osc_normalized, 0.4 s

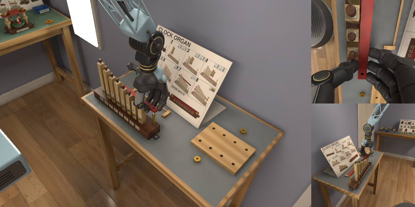R 625 -123 140, 4 1 -100, 100 -5 4, 13, tips 0 -20 176, 30 17 177, 0 17 178, -30 16 177. Camera 124 -609 796, 54 49 -68, 67 -74 0

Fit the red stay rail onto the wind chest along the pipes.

[-0.003, 0.006, -0.017, -0.013, -0.008, 0.001, 1.00, 0.000, 0.000, 0.000, 0.000, 0.000, 0.000, 0.000, 0.000, 0.000, 0.000, 0.000, 0.000]
